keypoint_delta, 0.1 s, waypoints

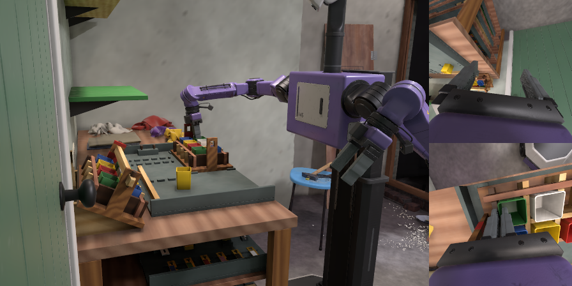R -80 376 1750, 17 99 3, 34 -3 -94, 10. L 310 260 837, -57 82 5, -8 0 -100, 94. Base. Camera 470, 0 23 97, 100 -1 0

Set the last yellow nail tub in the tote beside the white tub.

R499478496500500506503500498 L500500500501500499500500499 B500500500
